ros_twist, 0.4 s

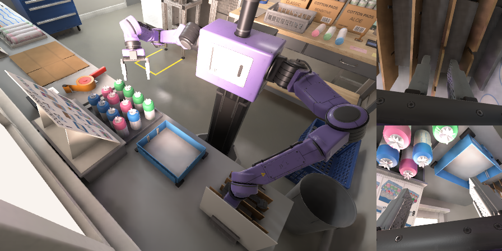R 374 -334 277, 37 37 -85, -71 70 0, 94. L 528 297 55, 0 0 -100, 100 -6 0, 30. Base. Camera 829 268 808, -53 -35 -77, -59 81 5

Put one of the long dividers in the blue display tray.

right_twist: {linear: {x: 0.000, y: 0.000, z: 0.000}, angular: {x: 0.00, y: 0.00, z: 0.00}}
right_gripper: {position: 0.094}
left_twist: {linear: {x: 0.001, y: 0.001, z: -0.008}, angular: {x: 0.00, y: 0.00, z: 0.00}}
left_gripper: {position: 0.030}
cmd_vel: {linear: {x: 0.000, y: 0.000}, angular: {z: 0.000}}
